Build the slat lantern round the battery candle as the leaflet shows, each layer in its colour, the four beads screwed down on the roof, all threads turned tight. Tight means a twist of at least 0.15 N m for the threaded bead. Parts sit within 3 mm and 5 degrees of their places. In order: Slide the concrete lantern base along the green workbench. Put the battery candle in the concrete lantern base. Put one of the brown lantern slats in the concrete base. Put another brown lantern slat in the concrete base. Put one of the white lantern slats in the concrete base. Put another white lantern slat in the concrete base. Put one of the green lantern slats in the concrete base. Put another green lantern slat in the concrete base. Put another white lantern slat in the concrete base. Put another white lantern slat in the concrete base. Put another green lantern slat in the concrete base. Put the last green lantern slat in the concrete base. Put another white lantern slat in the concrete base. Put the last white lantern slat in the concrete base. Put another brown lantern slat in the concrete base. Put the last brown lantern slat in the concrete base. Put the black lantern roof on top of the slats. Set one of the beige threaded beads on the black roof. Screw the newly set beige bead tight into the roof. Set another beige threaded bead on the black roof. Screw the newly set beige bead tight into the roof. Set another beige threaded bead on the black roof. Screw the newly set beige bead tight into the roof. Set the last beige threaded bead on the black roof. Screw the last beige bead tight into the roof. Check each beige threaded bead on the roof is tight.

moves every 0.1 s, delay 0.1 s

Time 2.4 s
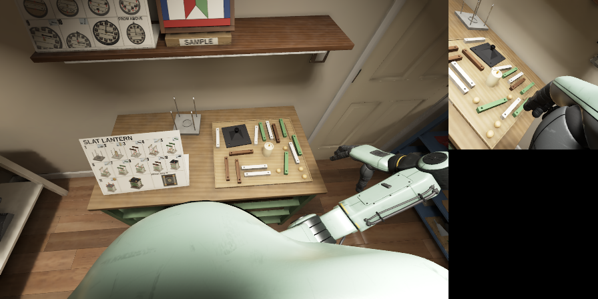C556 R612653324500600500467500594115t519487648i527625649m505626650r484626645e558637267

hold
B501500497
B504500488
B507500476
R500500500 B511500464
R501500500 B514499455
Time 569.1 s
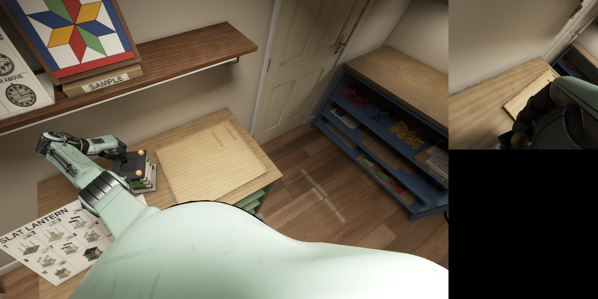C556 R372685362500600500570500572016t520538649i531573649m508574651r486552568e424615289

R501500501500495500500t500499500i500501500m500501500
R501500501499492500500
R501501501499485500500i500502500m500501500
R501501501500479501500t499500500m500502500
R501500500500476501500t499498500i500503500m500503500
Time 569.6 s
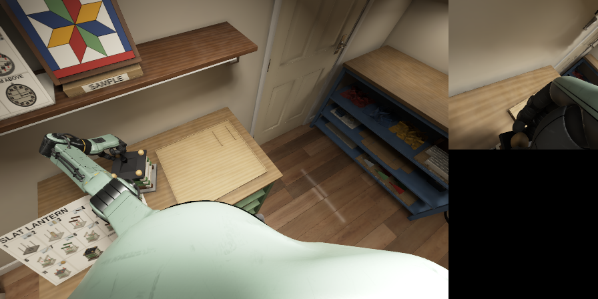C556 R372685362500600500555500583020t520536649i531575650m508575651r486552568e428621287

R501500500500471500500i500502500m500503500
R501500500500467500500t500498499
R500500500500466501500t500500499m500502499r500499503
R500500500500466501500m500501499r500499506
R500500500500466501500i500501500m500500499r500499506
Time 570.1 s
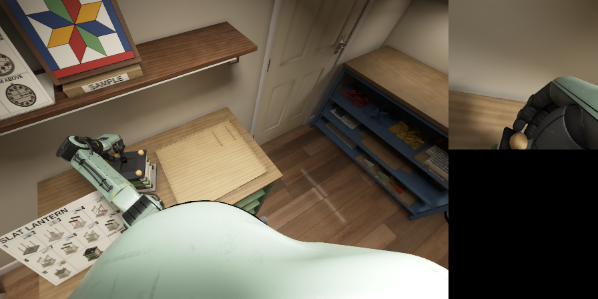C556 R372685362501600500493501600025t520534648i531577650m508579650r486551571e445640280

R501500500500467501500t500500501r501499506
R500500500500468501500r501498505
R500500500500468501500r500498505
R500500501500469501500r500499503
R500499501500470501500
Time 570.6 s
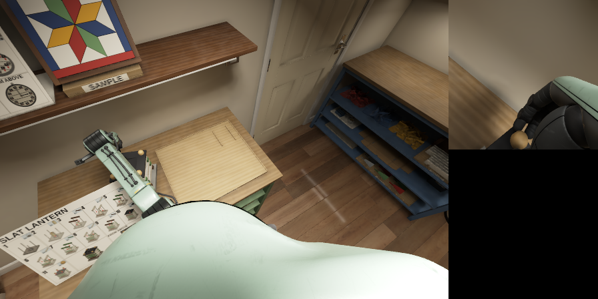C556 R372685362501600501436500577025t520534649i531578650m508579650r486548579e454644282

R500500501499470501500
R500500501499469501500
R500500501499469501500
R501500501499468501500
R501500501499467501500
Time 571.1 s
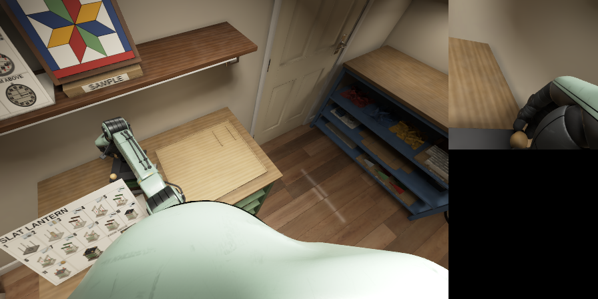C556 R372685363501600501404500528025t520535649i531578650m508579650r487548580e455639292

R500499500499468501500
R499499500499469500500
R499499501499470500500
R500499501499475500500
R500499500499481500500
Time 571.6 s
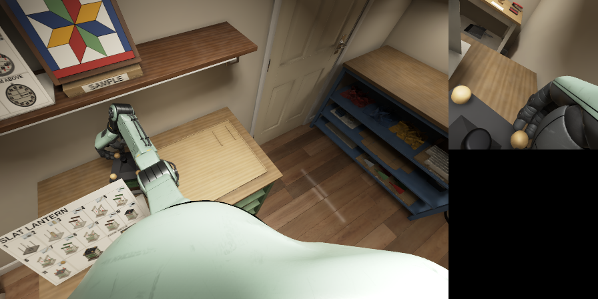C556 R372685363500600501403500475025t520534649i531578650m508579650r487548580e450627304

R500499500499483500500
R500499500500486500500
hold
R500500500500499500500
hold
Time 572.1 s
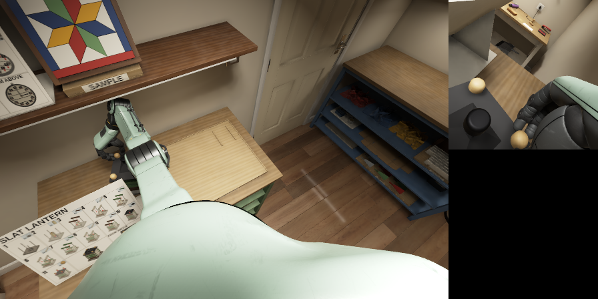C556 R372685363500600500412500453025t520534649i531578650m508579650r487548580e445613312

hold
Rt500504499i500498500m500498500
R500500499500501500500t500506499i500496500m500496500
R500500498500504500500t500505500i500496500m500496500
R500500498500507500500t500503500i500501500m500495500
R500500499500513500500t500498500m500495500
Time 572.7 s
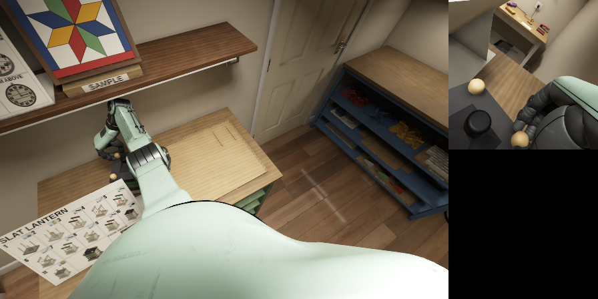C556 R372685362500600500410500457018t519538649i531575650m508575650r487548580e447618310

R500500499500518500500t500503499i499498500m500499500
R500500499500522500500t501508498i499495499m500498498r500500498
R501500499500527500500t502514496i499493498m500496497r500500496
R500500499500531501500m500495497
R500500499500532501500r500500496
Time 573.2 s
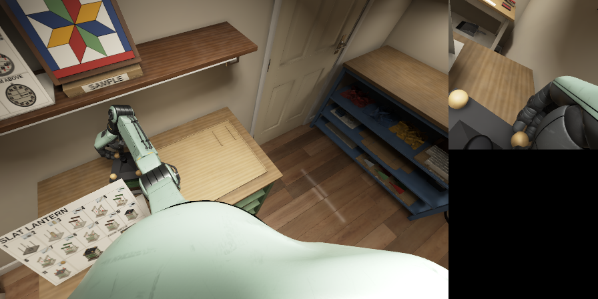C556 R372685362500600500400500498016t519539648i531575650m508574649r487549577e454634297

R500500499500532500500i499494499r500500497
R499500499501532499500r500500497
R499500499501532500500m500494498r500501497
R499500499501531500500
R500500499500530499500r500501497
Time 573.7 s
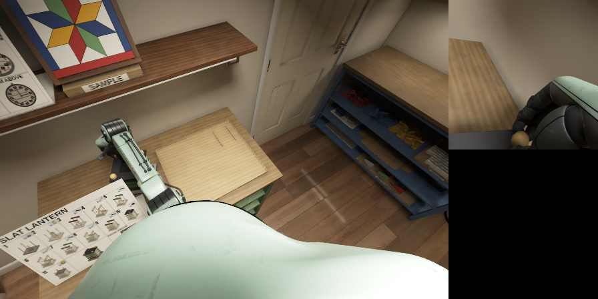C556 R372685362499600500417500556016t519540648i531575650m508575649r487549572e456644284

R500500500500530499500
R499500500501530499500t503511497i499493498r500501497
R499500499501531499500
R499500499500532499500
R500500500500532499500
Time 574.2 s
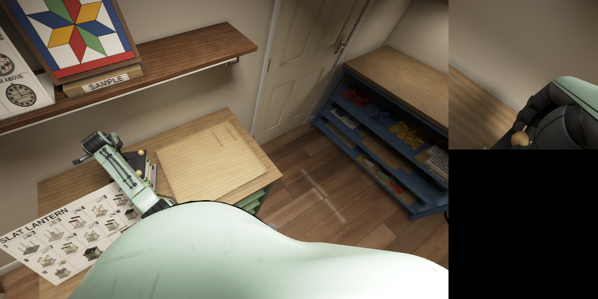C556 R372685362499600500463500593016t519540648i531575650m508574649r487551568e450643279

R500500500500533499500
R499500500500534499500
R499500500500534499500
R500500500500532499500
R500500500500531499500
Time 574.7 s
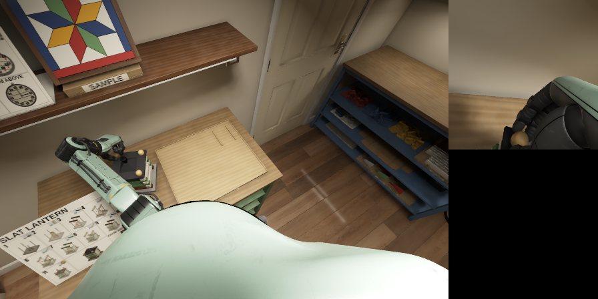C556 R372685362499600500527500596016t520539648i531575650m508574649r487551568e437633282

R500499500500527499500
R500500500499522499500
R500500500499520499500
R500499500500515499500
R501499500500507500500
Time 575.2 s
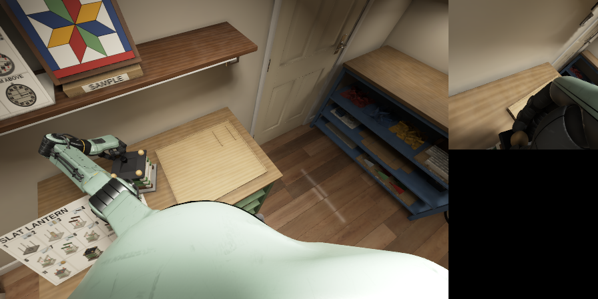C556 R371685362500600500567500574016t520539648i531575650m508574649r487551568e424616288

hold
hold
R501500501500499500500t501509498i499495499m500497499r500501500
R501500501500498500500t500503499i500498499m500499499
R501500502500496500500t500500499i500501500m500501500r500499500
